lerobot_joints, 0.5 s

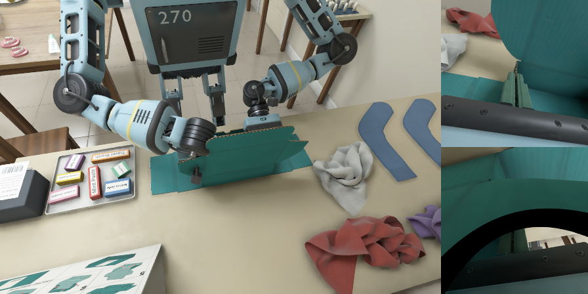R joints 72 15 -72 81 75 -102 63, 404 -56 41, -39 0 -92, 0 -100 0, 2. L joints 59 42 -95 118 -33 -80 101, 459 161 63, 94 0 -34, 0 -100 1, 2. Torso joints 469. Base. Camera 805 -91 627, -57 16 -80, 23 97 2
{"right_j1.pos": 72.3, "right_j2.pos": 15.1, "right_j3.pos": -72.0, "right_j4.pos": 81.2, "right_j5.pos": 75.4, "right_j6.pos": -102.2, "right_j7.pos": 62.5, "right_grip.pos": 2, "left_j1.pos": 59.3, "left_j2.pos": 41.9, "left_j3.pos": -94.7, "left_j4.pos": 118.0, "left_j5.pos": -32.7, "left_j6.pos": -79.9, "left_j7.pos": 100.9, "left_grip.pos": 2, "t1.pos": 469.5, "forward.pos": 0.0, "left.pos": 0.0, "turn_left.pos": 0.0}

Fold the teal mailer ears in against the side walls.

{"right_j1.pos": 72.3, "right_j2.pos": 15.3, "right_j3.pos": -72.0, "right_j4.pos": 81.6, "right_j5.pos": 75.0, "right_j6.pos": -101.9, "right_j7.pos": 62.8, "right_grip.pos": 0, "left_j1.pos": 58.7, "left_j2.pos": 42.5, "left_j3.pos": -94.6, "left_j4.pos": 119.0, "left_j5.pos": -32.1, "left_j6.pos": -79.7, "left_j7.pos": 100.9, "left_grip.pos": 0, "t1.pos": 468.7, "forward.pos": -0.2, "left.pos": -0.2, "turn_left.pos": 0.0}
